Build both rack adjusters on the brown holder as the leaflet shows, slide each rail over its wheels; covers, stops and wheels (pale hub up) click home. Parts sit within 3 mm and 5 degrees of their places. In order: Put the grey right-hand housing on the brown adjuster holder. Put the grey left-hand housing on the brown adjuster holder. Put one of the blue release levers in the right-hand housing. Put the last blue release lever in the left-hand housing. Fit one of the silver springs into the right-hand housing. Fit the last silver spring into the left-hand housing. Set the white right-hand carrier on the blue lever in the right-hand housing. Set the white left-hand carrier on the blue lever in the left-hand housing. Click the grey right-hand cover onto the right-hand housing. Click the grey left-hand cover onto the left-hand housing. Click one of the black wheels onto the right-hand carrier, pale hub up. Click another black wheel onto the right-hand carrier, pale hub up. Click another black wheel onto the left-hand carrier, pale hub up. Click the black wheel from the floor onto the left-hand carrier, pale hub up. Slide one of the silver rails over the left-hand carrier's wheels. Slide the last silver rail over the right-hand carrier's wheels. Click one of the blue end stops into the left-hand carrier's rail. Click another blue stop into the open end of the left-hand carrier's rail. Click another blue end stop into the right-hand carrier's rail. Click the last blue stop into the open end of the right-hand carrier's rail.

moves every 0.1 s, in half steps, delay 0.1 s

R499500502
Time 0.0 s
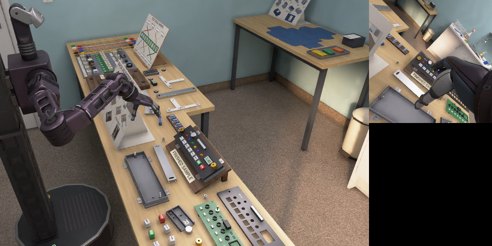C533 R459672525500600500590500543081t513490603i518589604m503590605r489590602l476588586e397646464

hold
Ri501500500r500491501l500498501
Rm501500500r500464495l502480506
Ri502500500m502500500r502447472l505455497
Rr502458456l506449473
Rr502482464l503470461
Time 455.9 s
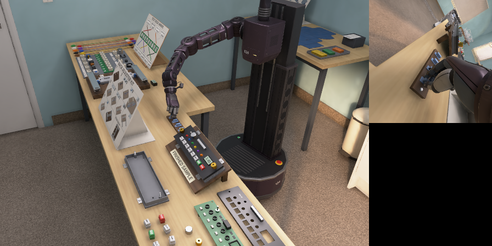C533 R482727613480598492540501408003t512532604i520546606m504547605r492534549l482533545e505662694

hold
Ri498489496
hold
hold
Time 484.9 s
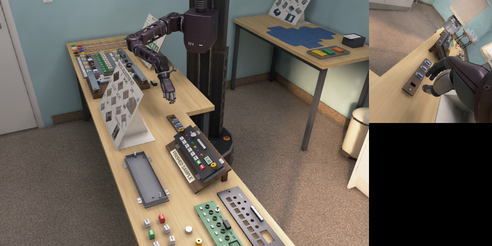C533 R482706611499600500542500409019t513524604i520555605m505555605r492533556l482533550e433656686

R531510439499502498500e559502457
R518520466
R507526488
R502520499
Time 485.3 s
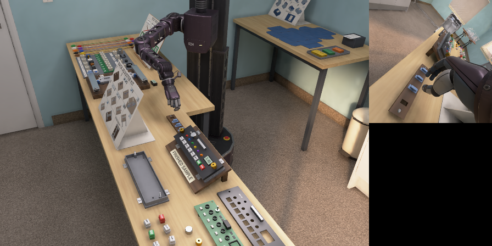C533 R486710603500600500542500409019t513524604i520555605m505555605r492533556l482533550e441657680

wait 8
R501500502
hold
hold
R502498501
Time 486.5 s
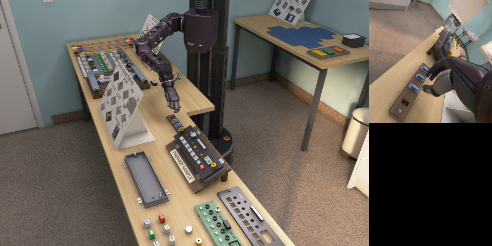C533 R486711603500600500542500409019t513524604i520555605m505555605r492533556l482533550e441658680

hold
R502500501
R501514504500502500500
R502532506500504500500
R502546506
R501554504
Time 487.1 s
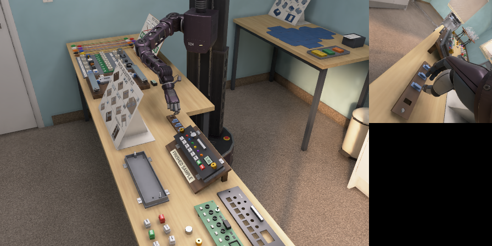C533 R486716603500600500540500408019t513524604i520555605m505555605r492533556l482533550e441660681

R501550502
R502540501
R502524501
R502514501
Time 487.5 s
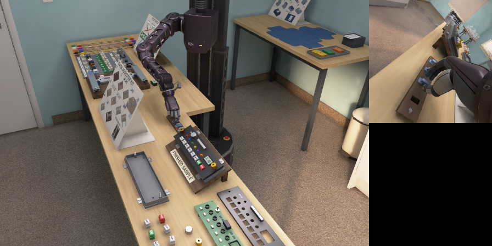C533 R486726604500600500540500408019t513524604i520555605m505555605r492533556l482533550e443666681

hold
hold
hold
Rt500504500i500495500m500496500
hold
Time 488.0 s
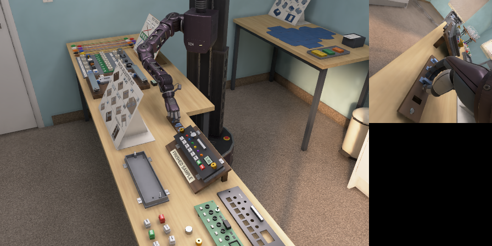C533 R486727604500600500540500408019t513524604i520555605m505555605r492533556l482533550e444667681

Rt500504500i500495500m500495500
Rt500504500i500495500m500495500
Ri500495500m500495500
Rt500504500i500494500m500495500
